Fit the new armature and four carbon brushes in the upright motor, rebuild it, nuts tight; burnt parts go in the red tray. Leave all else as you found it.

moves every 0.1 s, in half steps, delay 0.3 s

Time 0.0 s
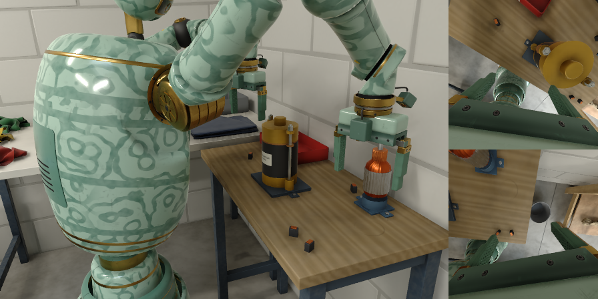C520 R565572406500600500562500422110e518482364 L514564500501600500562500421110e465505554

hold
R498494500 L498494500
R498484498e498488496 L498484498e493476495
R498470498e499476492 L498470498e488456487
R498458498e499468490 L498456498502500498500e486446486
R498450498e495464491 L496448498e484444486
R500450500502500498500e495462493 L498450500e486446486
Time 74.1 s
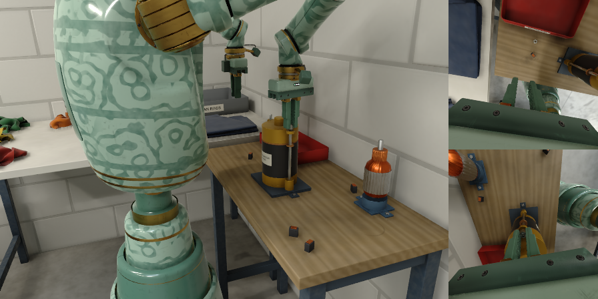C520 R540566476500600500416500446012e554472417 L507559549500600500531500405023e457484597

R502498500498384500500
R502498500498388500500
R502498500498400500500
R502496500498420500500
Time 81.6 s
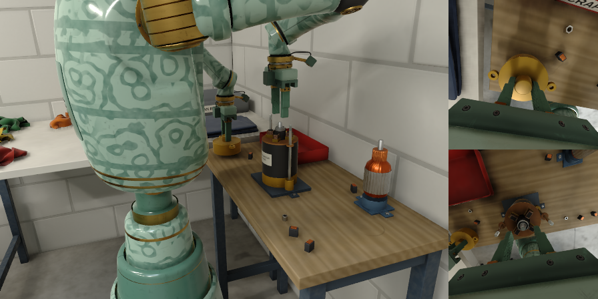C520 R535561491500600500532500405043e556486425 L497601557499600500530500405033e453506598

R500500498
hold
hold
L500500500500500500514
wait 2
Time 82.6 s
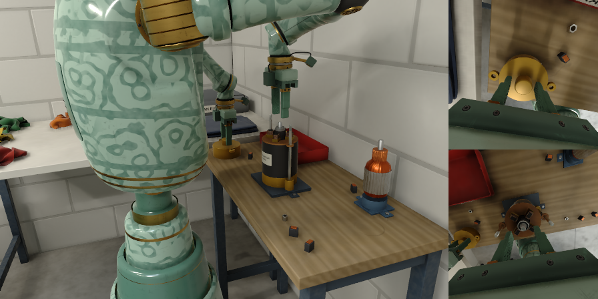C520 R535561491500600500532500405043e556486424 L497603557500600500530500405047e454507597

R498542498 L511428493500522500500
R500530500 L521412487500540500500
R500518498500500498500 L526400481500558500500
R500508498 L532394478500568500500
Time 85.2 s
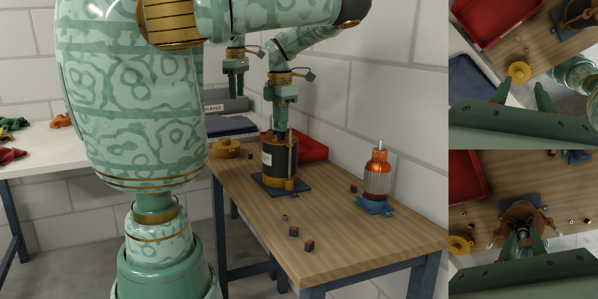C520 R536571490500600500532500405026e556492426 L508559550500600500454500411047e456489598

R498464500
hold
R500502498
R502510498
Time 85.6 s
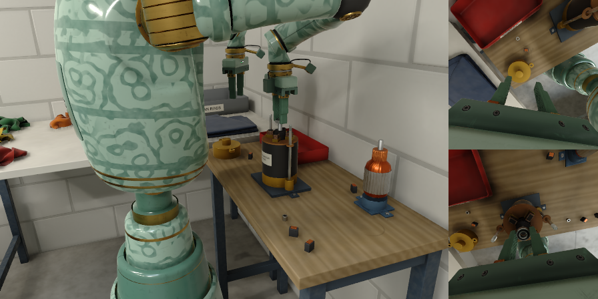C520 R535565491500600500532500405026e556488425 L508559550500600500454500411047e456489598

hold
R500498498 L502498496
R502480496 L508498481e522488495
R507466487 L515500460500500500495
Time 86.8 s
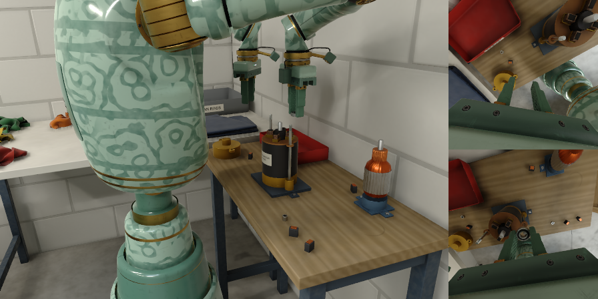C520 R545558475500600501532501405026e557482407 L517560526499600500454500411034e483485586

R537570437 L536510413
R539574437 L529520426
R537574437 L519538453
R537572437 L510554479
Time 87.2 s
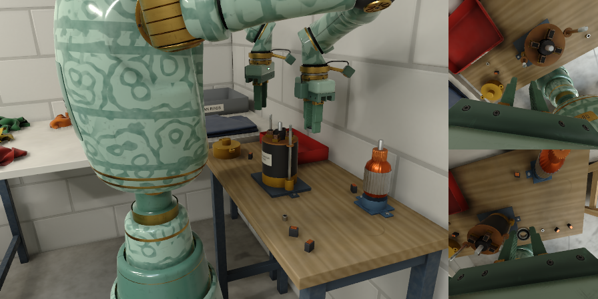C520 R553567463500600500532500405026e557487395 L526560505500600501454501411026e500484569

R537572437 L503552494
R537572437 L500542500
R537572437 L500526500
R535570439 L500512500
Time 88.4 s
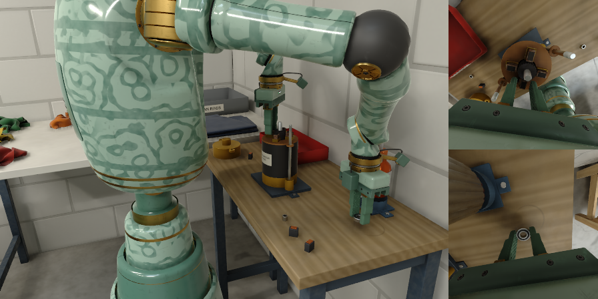C520 R574611430500600501531501405026e552509379 L531575494500600500454500411026e509494558

hold
L500500500500500500473
hold
L500498500
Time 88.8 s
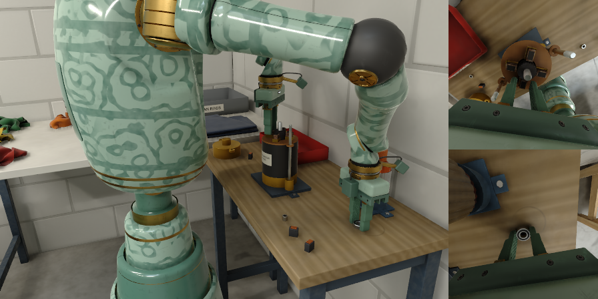C520 R574614430500600501531501405026e551511380 L530575494500600500454500411026e509494558

hold
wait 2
R500504500498500500513 L500486500
L500470500
L500458500
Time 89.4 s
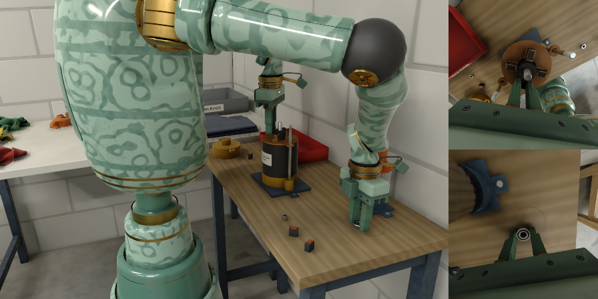C520 R574614430500600501531501405026e551511380 L530575494500600500454500411011e509494558

L500450502
L503442506
L508438513500500502500
L525448537
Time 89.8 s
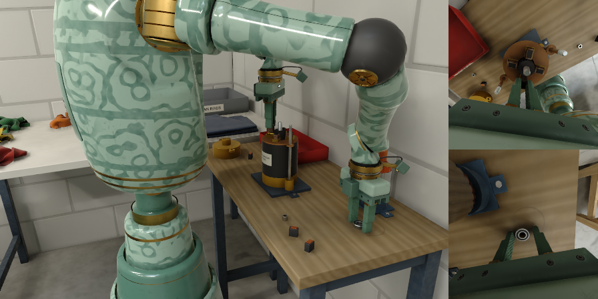C520 R574614429500600500531500405039e552511380 L530569494501600500454500411011e508490558

R498500504 L540466564
R498488504500500500500 L543500571
R498470502 L541534570
R490450497500510500500 L536562562
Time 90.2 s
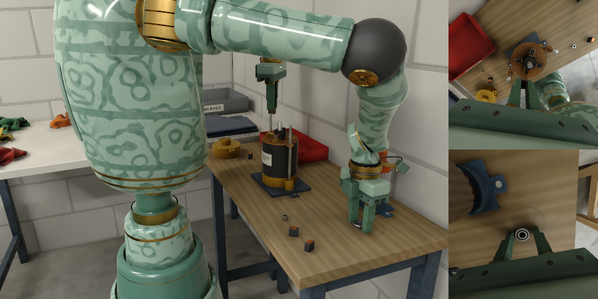C520 R574614429500600500531500405039e552511380 L533557498500600500454500411011e505482562

R475434495500520500500 L535578558500500498500
R461422495500530500500 L533584558
R451412496500538500500 L533586558
R447408494500542500500 L535586558
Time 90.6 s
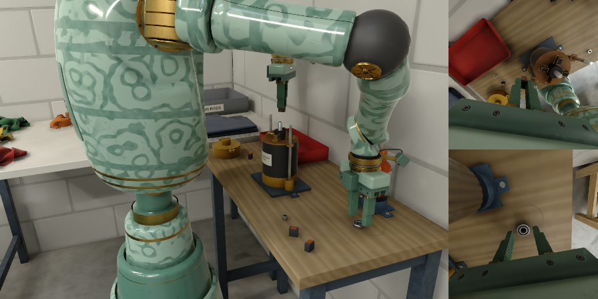C520 R573608430500600500528500404039e551507378 L542563513499600500454500411011e501488569

R447408492500544500500 L535586556
R447410492500544502500 L530586549
R447410494500544502500 L525586541
R449410494498542500500 L515582526
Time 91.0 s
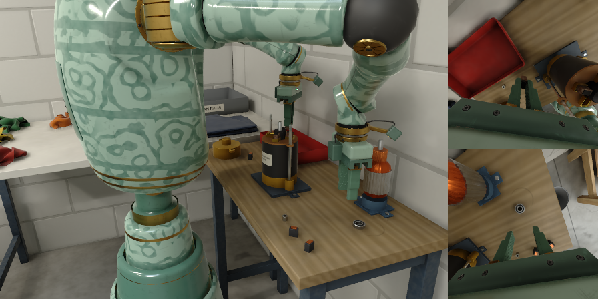C520 R563589428501600500503500400039e547498367 L549581526499600500454499411011e499502571

R451416494498538502500 L507574511
R461434495500532502500 L502560500
R471454495500522502500 L500542498
R486476498498512502500 L500522498
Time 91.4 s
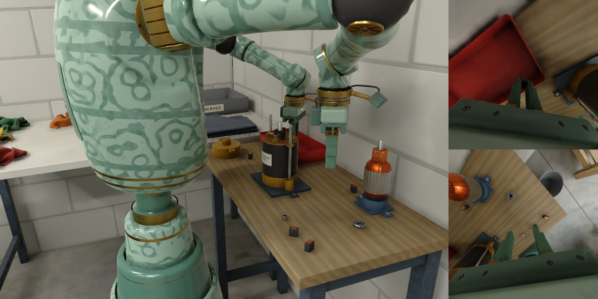C520 R552570427501600500471501404039e541491359 L555600535499600500454499411011e499514569

hold
R498500500500500500500
hold
hold
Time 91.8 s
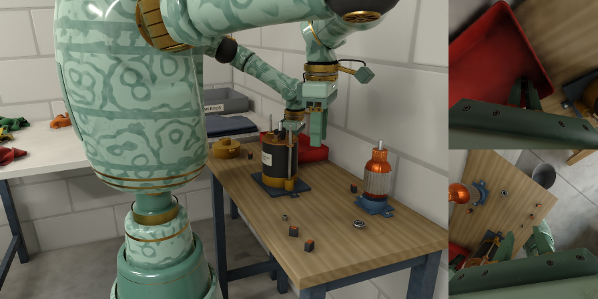C520 R546559426500600500455500411039e538488356 L555610535500600500454500411011e499521565

L500498498500500500511
hold
hold
hold
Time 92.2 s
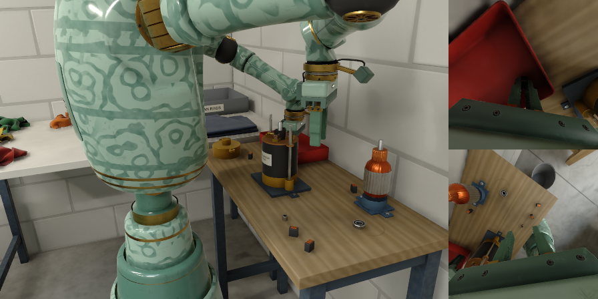C520 R546559426500600500455500411039e538488356 L555610535500600500454500411011e499521565

L500498500
L500488500
L500476500
L498466502
L498460498
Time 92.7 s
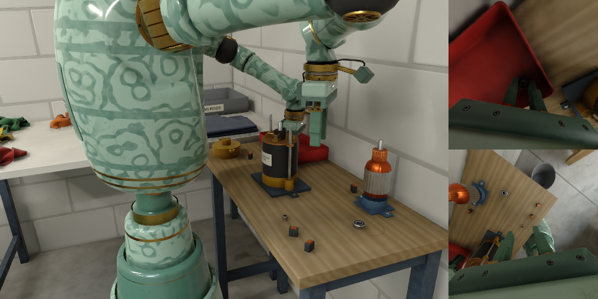C520 R546559426500600500455500411039e538489356 L555610535500600500454500411022e499521565

L496448486
L490438471500500500505
L486426451
L482420436
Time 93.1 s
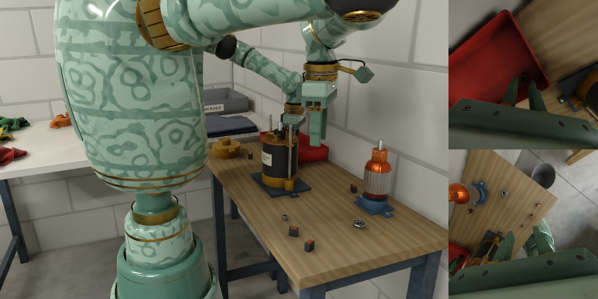C520 R546559426500600500455500411039e538489356 L555603535500600500454500411022e499517568

L481418428
L481418426
L481420426
L481422424
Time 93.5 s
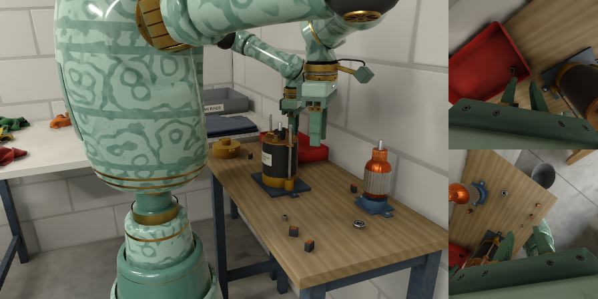C520 R546559426500600500455500411039e538489356 L553588525501600500454500411027e500507569

L480430420
L478442414
L478470414
L478500420
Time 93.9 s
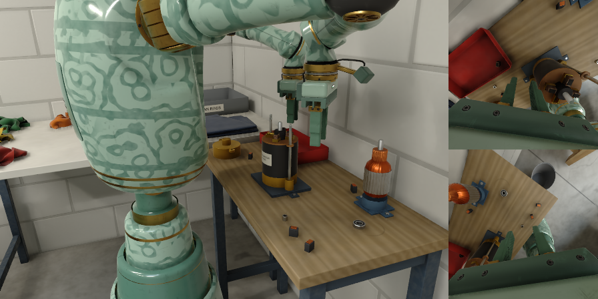C520 R546559426500600500455500411039e538489356 L549570509501600500454500411027e505496564

L486530447
L493550475
L497552490
L498542498
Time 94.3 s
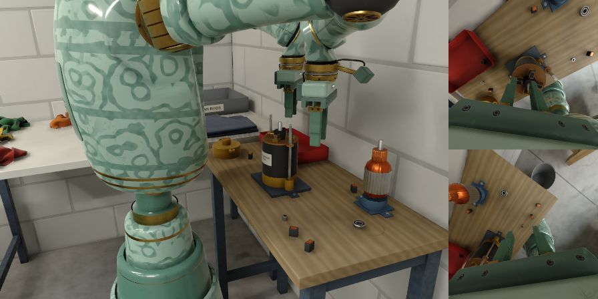C520 R546559426500600500455500411039e538488356 L544563491500600500454500411027e511490553

L500526500500498500500
L500512500
L498504500500500500500
hold
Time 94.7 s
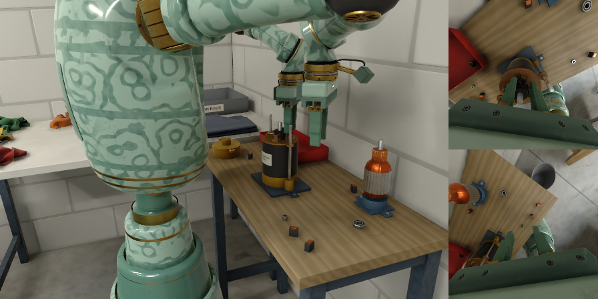C520 R546559426500600500455500411039e538489356 L543574487500600500454500411027e513497549

hold
L500498500500500500473
hold
hold
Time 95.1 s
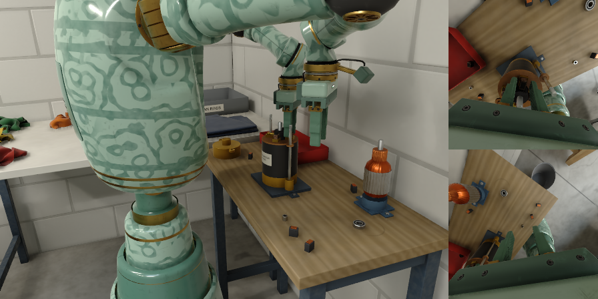C520 R546559426500600500455500411039e538489356 L543575487500600500454500411027e513498549

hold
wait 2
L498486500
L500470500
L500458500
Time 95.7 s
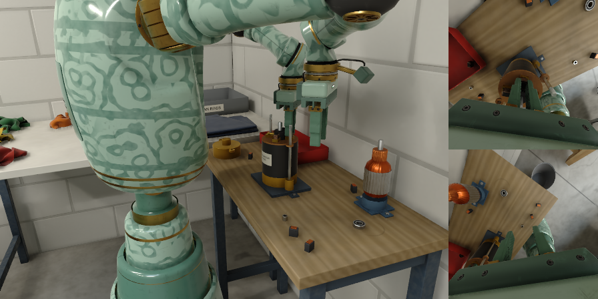C520 R546559426500600500455500411039e538489356 L543575487500600500454500411011e513498549

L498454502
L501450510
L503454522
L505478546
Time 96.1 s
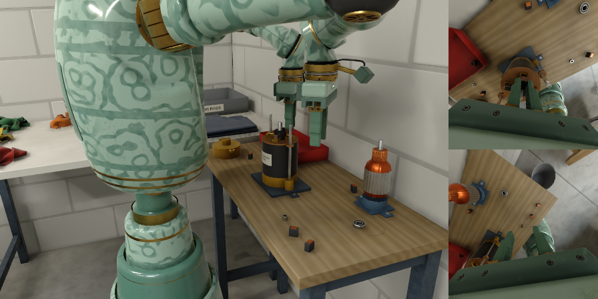C520 R546559426500600500455500411039e538489356 L543568487500600500455500411012e513495549

L511504571
L512530587
L515544593
L515556591
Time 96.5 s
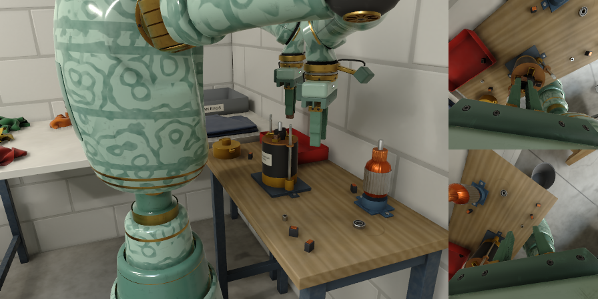C520 R546559425500600500455500411039e538488356 L544562495500600500454500411011e510489554

L512564587
L512566583
L514566585
L514566585
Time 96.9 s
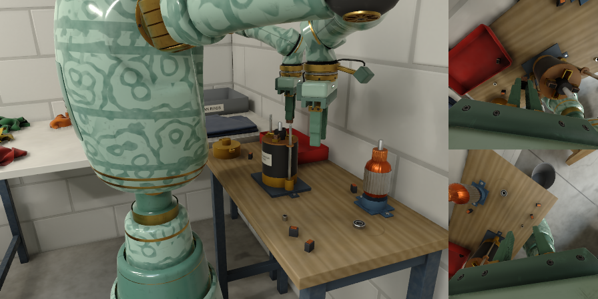C520 R546559426500600500455500411039e538489356 L548572514499600500454500411011e504496566

L512566583500500498500
L511568573
L509572561
L507572537e497538490
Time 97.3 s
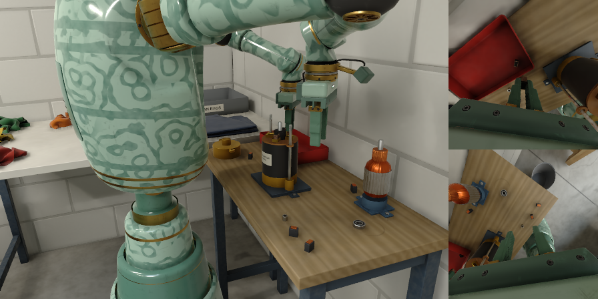C520 R546559426500600500455500411039e538489356 L551587533499600500454499411011e497506573

L504568516
L500556504
L498542500
L500522498
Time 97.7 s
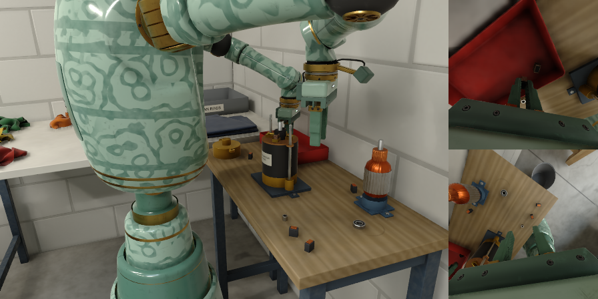C520 R546559426500600500455500411039e538488356 L552603545499600500454499411011e494515574

hold
hold
hold
L500502498500500500511
